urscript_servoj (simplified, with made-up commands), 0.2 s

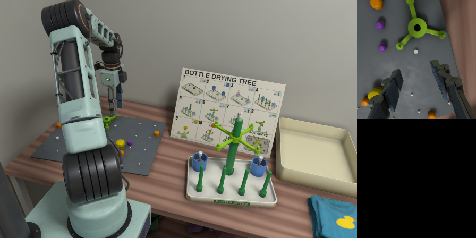R joints -39 45 -25 81 19 59 98, 562 219 113, 0 -2 -100, 100 3 -1, 52. Torso joints 340. Base. Camera -325 -262 747, 80 19 -57, 27 -96 5
servoj([-0.6749, 0.7836, -0.4352, 1.4130, 0.3338, 1.0312, 1.7135])
rq_move(158)
set_torso([0.340])
set_base([0.000, 0.000, 0.0000])

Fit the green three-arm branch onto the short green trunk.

servoj([-0.6795, 0.8659, -0.3860, 1.3075, 0.3269, 1.0357, 1.6551])
